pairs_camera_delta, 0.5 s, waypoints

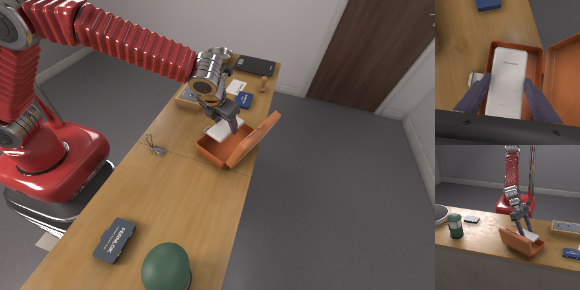R 31 -71 752, 22 36 91, 76 52 -39, 67. Camera 1521, 5 -65 -76

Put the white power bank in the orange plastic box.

position x=+3 y=+18 z=+9 rotation rx=+0.0 ry=+0.0 rz=+0.0 grip=-11
